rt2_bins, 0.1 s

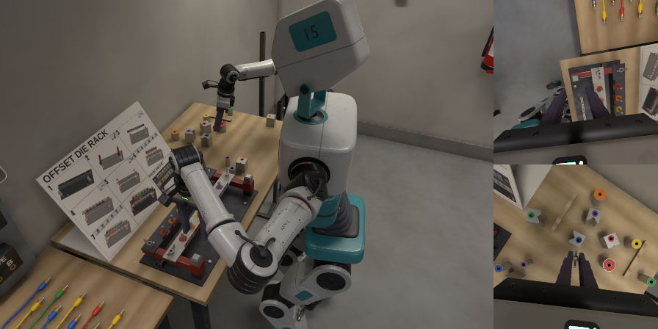R 477 -321 94, 25 6 -97, 24 -97 1, 15. L 335 334 192, 0 0 -100, 98 -19 0, 49. Base. Camera 28 982 1004, 18 -75 -63, -97 -23 -1

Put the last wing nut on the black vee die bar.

0 123 149 130 128 128 130 255 128 128 128 128 128 128 158 128 128 128
